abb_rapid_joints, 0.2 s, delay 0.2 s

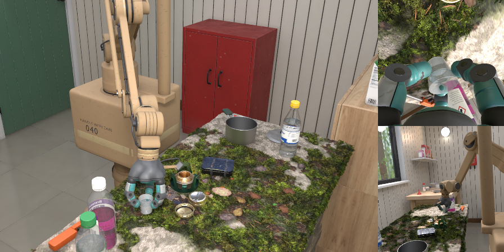R joints -49 55 140 -7 71 22, 499 499 863, 30 16 -94, 83 45 34, 36, tips 0 -27 119, 24 14 119, -26 15 119. Torso joints 124. Camera 1204 1071 1550, -76 -47 -45, -54 84 2
MoveAbsJ [-49.0,55.4,140.3,-7.2,71.3,21.9], vmax, fine, tool0;
g_MoveTo 35.8;
Set_thumb [0.0,-26.7,119.1];
Set_index [23.9,13.8,119.3];
Set_middle [-26.5,15.3,119.0];
Set_torso [123.8];

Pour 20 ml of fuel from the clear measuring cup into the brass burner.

MoveAbsJ [-54.1,49.7,138.3,-13.8,75.1,43.5], vmax, fine, tool0;
g_MoveTo 21.1;
Set_thumb [0.0,-23.1,117.3];
Set_index [18.8,11.3,116.7];
Set_middle [-22.2,12.7,117.0];
